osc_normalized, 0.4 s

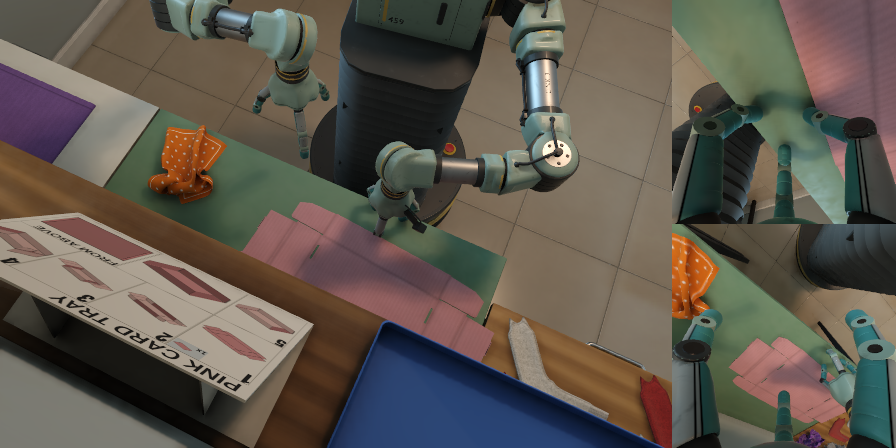R 416 -177 212, 0 0 -100, 0 100 0, 142, tips 0 -82 147, 71 41 147, -71 41 147. L 486 53 15, 1 0 -100, 99 -13 1, 54, tips 0 33 147, 31 -17 147, -32 -17 147. Base. Camera 1020 54 1191, -38 -8 -92, -28 96 3

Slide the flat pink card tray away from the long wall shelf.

[0.000, 0.000, 0.000, 0.000, 0.000, 0.000, -1.00, 0.000, 0.000, 0.000, 0.000, 0.000, 0.000, 0.000, 0.000, 0.000, -0.006, 0.003, 0.000, 0.000, 0.000, 0.000, 0.21, 0.000, 0.027, -0.003, 0.000, 0.000, 0.000, 0.000, 0.000, 0.000, 0.000, 0.000, 0.000]
